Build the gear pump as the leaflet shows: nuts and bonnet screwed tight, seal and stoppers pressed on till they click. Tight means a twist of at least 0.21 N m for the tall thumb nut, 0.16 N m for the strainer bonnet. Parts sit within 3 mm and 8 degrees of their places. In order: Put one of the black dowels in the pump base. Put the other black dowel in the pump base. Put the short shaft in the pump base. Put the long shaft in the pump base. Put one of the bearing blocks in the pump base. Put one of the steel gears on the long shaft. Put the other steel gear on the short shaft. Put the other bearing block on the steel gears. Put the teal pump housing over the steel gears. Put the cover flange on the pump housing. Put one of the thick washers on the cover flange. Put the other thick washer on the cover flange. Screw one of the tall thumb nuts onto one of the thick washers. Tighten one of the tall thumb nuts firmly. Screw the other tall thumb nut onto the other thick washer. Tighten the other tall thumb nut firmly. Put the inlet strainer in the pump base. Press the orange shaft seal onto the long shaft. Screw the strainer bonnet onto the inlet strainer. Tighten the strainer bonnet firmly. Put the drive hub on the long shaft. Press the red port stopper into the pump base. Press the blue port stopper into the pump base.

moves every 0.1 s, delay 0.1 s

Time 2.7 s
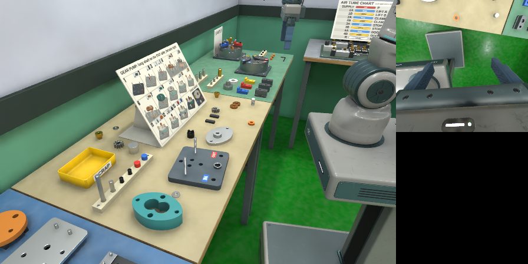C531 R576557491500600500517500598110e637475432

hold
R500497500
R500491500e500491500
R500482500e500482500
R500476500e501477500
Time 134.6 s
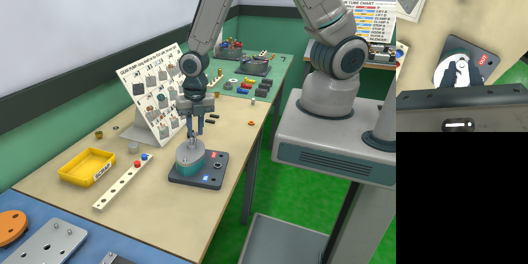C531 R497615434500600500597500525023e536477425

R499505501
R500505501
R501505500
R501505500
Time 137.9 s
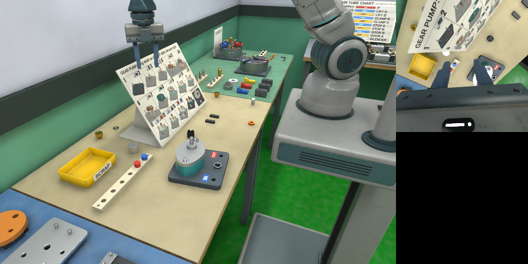C531 R457565463500600499597500525044e535477436

R488491509
R495497504
R499499501
hold
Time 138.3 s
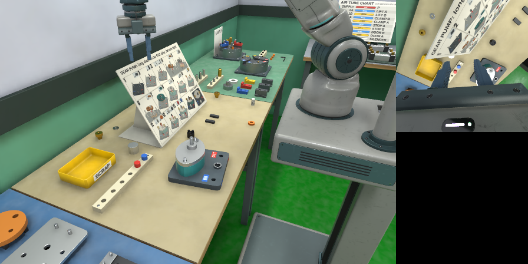C531 R453563466500600500597500525044e533479437

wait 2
B501500500
B508500500
B522500500
B538500500
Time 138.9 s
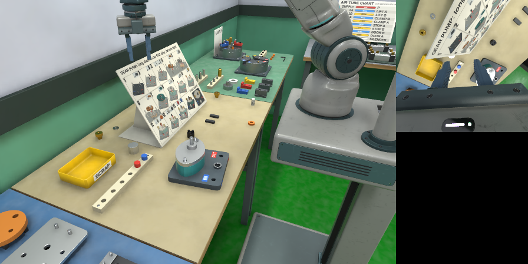C531 R451562467499600500597501525044e530479438

B550500500
B557500501
B558500501
B554500501
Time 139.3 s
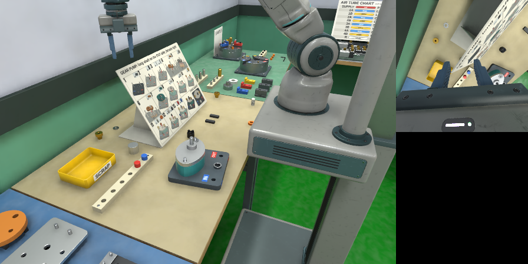C531 R429563476500600500597500526044e509479447

B544500501
B531500501
B515500500
hold
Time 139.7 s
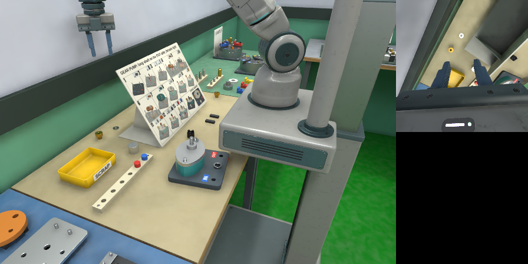C531 R416563482500600499597500526044e496479453

hold
hold
hold
hold
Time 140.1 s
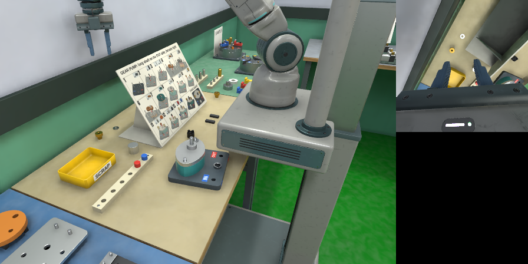C531 R417563482500600500597500526044e496479453

hold
R501510501
R500523501
R500541501
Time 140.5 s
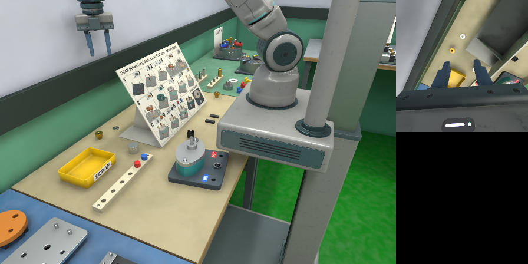C531 R417567482500600500597500526044e495480453

R500554501
R501564501
R500568500
R500569500
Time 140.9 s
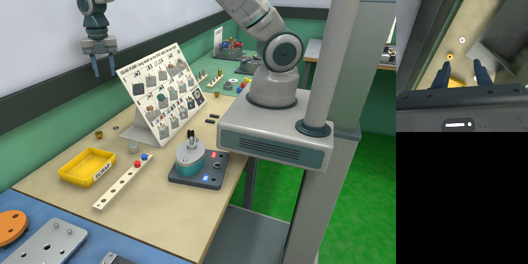C531 R417589482500600499597500526044e487488454

R500569500
R501565500
R501558500
R500542500
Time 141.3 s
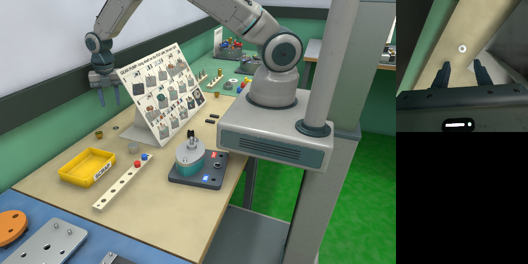C531 R417617482500600499597500525044e477502457

R500527500
R500513500
hold
hold
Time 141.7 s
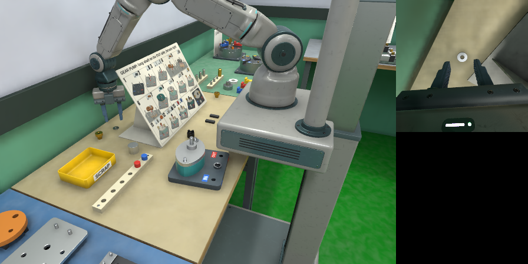C531 R417628482500600499597500525044e475507457

hold
hold
R500504500
R501509500
R501515500
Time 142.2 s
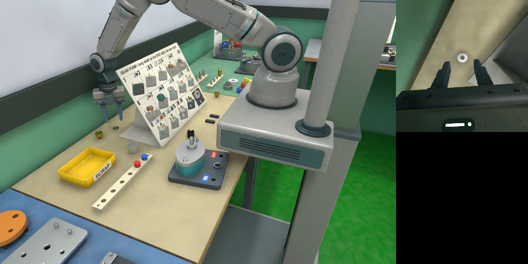C531 R417629482500600499597500525044e474508458

R500516500
R500514500
R500509500
R501506500
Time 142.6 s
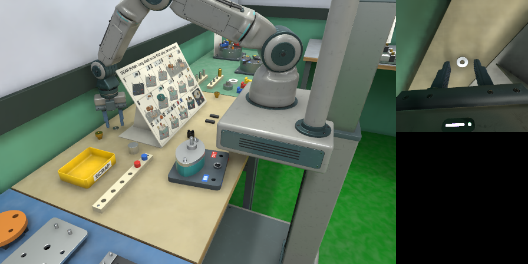C531 R417634482500600499597500525044e473512458

R501504500
R500503500
hold
R500501501
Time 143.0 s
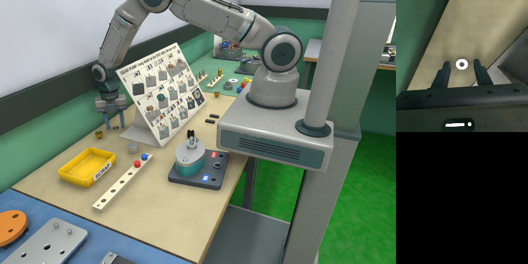C531 R417636482500600499597500525044e472513458

R500501501500500500486
hold
hold
hold
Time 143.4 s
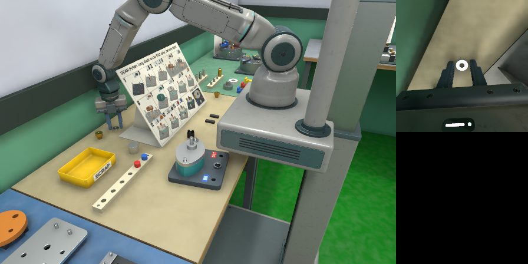C531 R417637482500600499597500525030e472513459

R500500500500500500485
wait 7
R500500499
hold
hold
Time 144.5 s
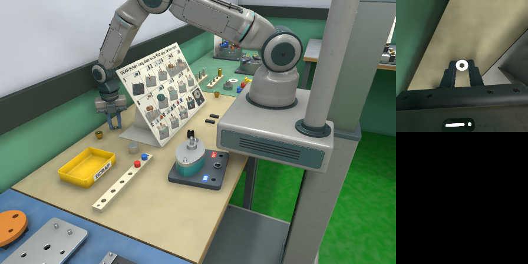C531 R417637482500600499597500525023e472513458

hold
R501491500
R501480500
R500469500
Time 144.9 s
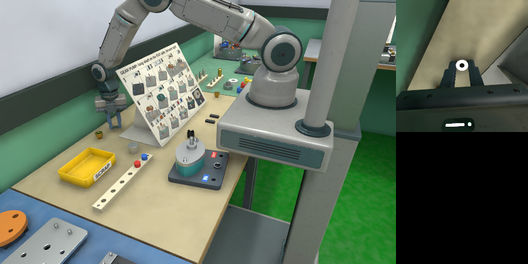C531 R417633482500600499597501525023e473510458

R500464500
R500461500
R501461500
R501461500
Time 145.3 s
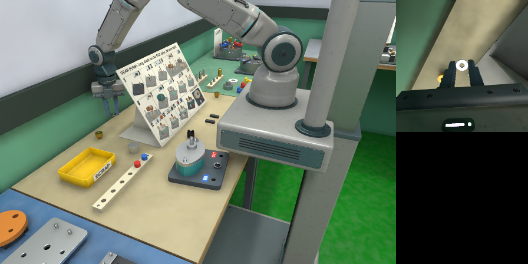C531 R417615482499600500597501526023e479500456

R500461501
R499461500
R499459499
R498453494
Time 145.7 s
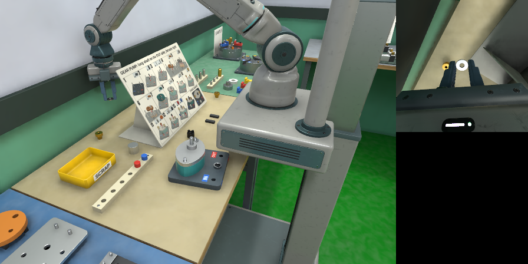C531 R417600482500600500597501526023e485491455

R498446488500499500500
R501443479500498500500
R506444470500496500500
R516451463500495500500
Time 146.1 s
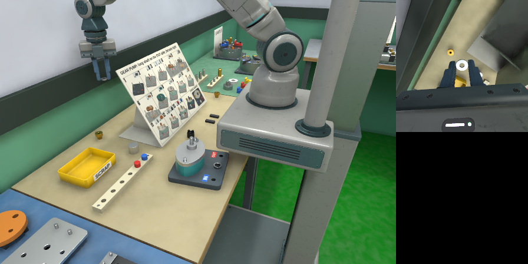C531 R418574471499600500596501530023e494481450

R527461458500494500500
R538480456500492499500
R544498455500491499500
R546516458500491499500
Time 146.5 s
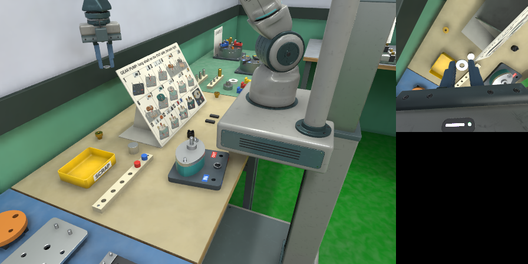C531 R434568453499600500592501540023e510469444

R545527461500491499500
R544533463500490500500
R543535464499490500500
R544536464499491500500e510497486
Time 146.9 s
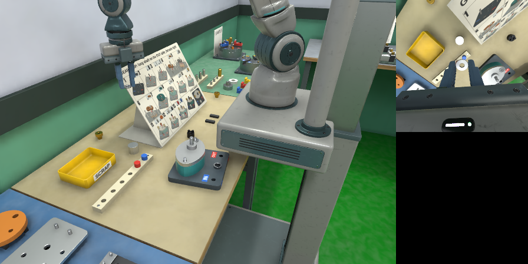C531 R450580439499600500586501551023e519465440

R544536465500491500500e506500484
R544536464500491500500
R543536465500492499500
R543536465500493499500
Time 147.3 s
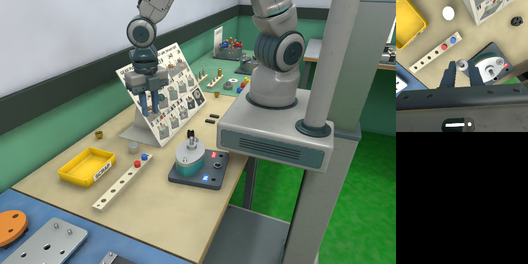C531 R469596424500600500579500562023e520466433

R543535465500493500500
R540532467499493500500
R535528472499494500500
R526522479
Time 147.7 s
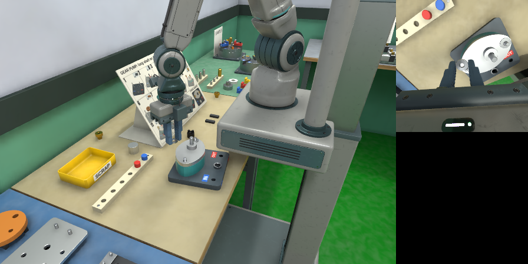C531 R485610410500600500573501569023e518470423

R517515486500498500500
R508507493
hold
hold
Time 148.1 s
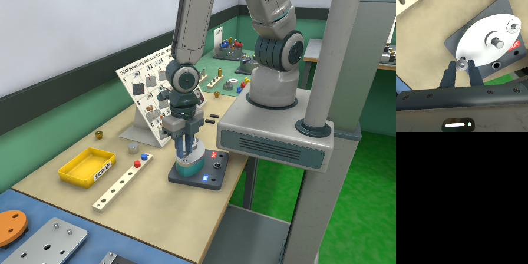C531 R490614406500600500571501570023e517472419

hold
hold
R500502501
R501504501
R501505501
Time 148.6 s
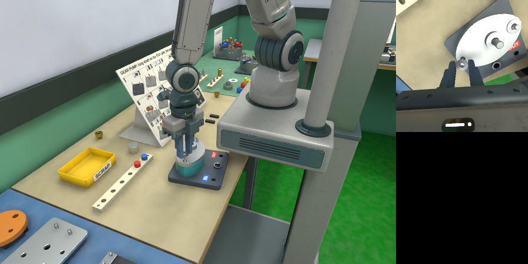C531 R490615407500600500571501570023e516472419

R500505501
R500505501
R500505501
R501505500
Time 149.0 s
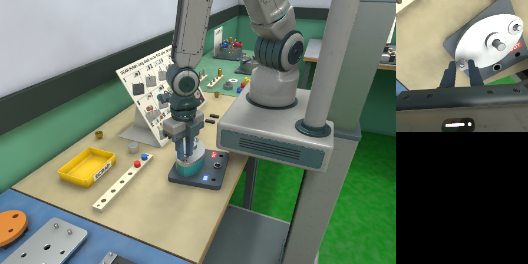C531 R490617407500600500571501570023e514474418

R501505500
R500505500
R500504500
R500503500
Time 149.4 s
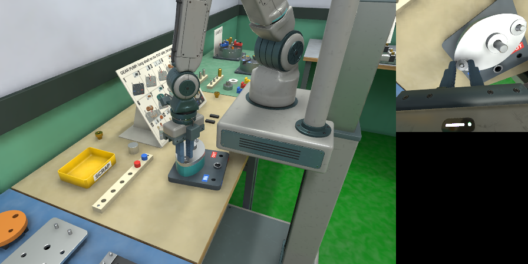C531 R490619407500600500571500570023e512475417

R500503500
R500503500
R500502500
R500501501
